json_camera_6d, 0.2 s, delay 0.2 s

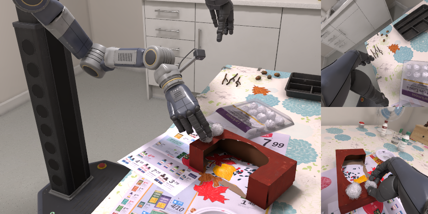R 113 66 856, 48 84 27, 5 28 -96, 12, tips 15 31 124, 23 58 125, 6 58 125, -10 40 65, -21 40 59. L 199 -226 1035, 6 92 38, -42 37 -83, 96, tips 15 12 123, 21 -106 124, 4 -106 125, -13 -107 122, -28 -104 102. Camera 1297, -3 -89 -45
{"right": {"position": [0.113, 0.066, 0.856], "rotation": [0.878, -0.470, -0.096, 0.048, 0.284, -0.958], "gripper": 0.012, "thumb": [0.015, 0.031, 0.124], "index": [0.023, 0.058, 0.125], "middle": [0.006, 0.058, 0.125], "ring": [-0.010, 0.040, 0.065], "little": [-0.021, 0.040, 0.059]}, "left": {"position": [0.199, -0.226, 1.035], "rotation": [0.904, 0.107, -0.415, -0.424, 0.367, -0.828], "gripper": 0.096, "thumb": [0.015, 0.012, 0.123], "index": [0.021, -0.106, 0.124], "middle": [0.004, -0.106, 0.125], "ring": [-0.013, -0.107, 0.122], "little": [-0.028, -0.104, 0.102]}}

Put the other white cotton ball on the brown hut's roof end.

{"right": {"position": [0.113, 0.066, 0.856], "rotation": [0.878, -0.470, -0.096, 0.048, 0.284, -0.958], "gripper": 0.041, "thumb": [0.015, 0.018, 0.124], "index": [0.024, 0.076, 0.126], "middle": [0.006, 0.076, 0.125], "ring": [-0.010, 0.040, 0.066], "little": [-0.021, 0.039, 0.060]}, "left": {"position": [0.199, -0.226, 1.035], "rotation": [0.903, 0.106, -0.415, -0.424, 0.367, -0.828], "gripper": 0.096, "thumb": [0.015, 0.012, 0.123], "index": [0.021, -0.106, 0.124], "middle": [0.004, -0.106, 0.125], "ring": [-0.013, -0.107, 0.122], "little": [-0.028, -0.104, 0.102]}}
